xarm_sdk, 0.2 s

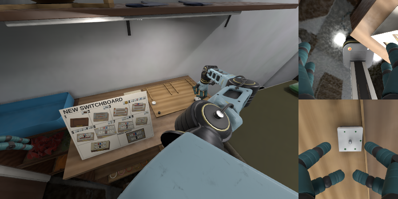R 119 -761 75, 0 0 -100, -72 69 0, 50, tips 19 -34 131, 19 33 131, -19 14 109, -19 -13 109. L 522 142 271, 0 0 -100, 0 -100 0, 112, tips 19 66 131, 19 -66 131, -19 -66 131, -19 66 131. Base. Head -54 46. Camera 99 -68 627, 40 -57 -72, -81 -58 0
right.set_servo_cartesian([118.6, -760.7, 75.5, 179.9, 0.1, -133.8])
right.set_gripper_position(383)
right.move_thumb(18.7, -33.9, 130.8)
right.move_index(18.6, 32.6, 131.1)
right.move_middle(-18.6, 14.0, 108.7)
right.move_ring(-18.6, -13.3, 109.0)
left.set_servo_cartesian([522.2, 141.7, 271.3, -179.9, 0.1, 0.0])
left.set_gripper_position(850)
left.move_thumb(18.6, 66.1, 131.0)
left.move_index(18.6, -66.1, 131.0)
left.move_middle(-18.6, -66.1, 131.0)
left.move_ring(-18.6, 66.1, 131.0)
base.move(0.0, 0.0, 0.0)
head.move(-54.4, 45.8)

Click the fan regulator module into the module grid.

right.set_servo_cartesian([118.3, -759.4, 70.9, 179.9, 0.2, -133.8])
right.set_gripper_position(392)
right.move_thumb(18.7, -34.0, 130.7)
right.move_index(18.6, 33.2, 131.1)
right.move_middle(-18.6, 14.0, 108.6)
left.set_servo_cartesian([522.3, 141.5, 271.4, -180.0, 0.2, 0.0])
base.move(0.0, 0.1, 0.0)
head.move(-54.2, 45.8)
